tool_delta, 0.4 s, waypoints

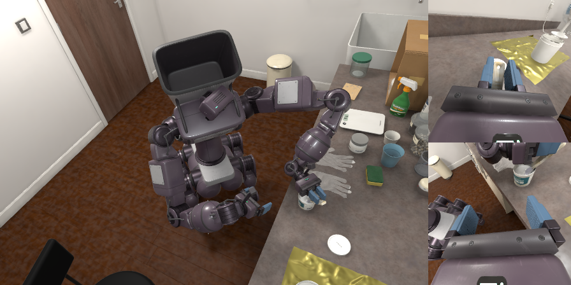R 56 1057 687, 73 38 57, 61 1 -79, 94. L 302 1073 682, 44 2 -90, -90 0 -44, 24. Camera 1205, -9 71 70, 99 12 0

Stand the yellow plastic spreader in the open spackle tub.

R500500500499499499500 L499500500500500500532
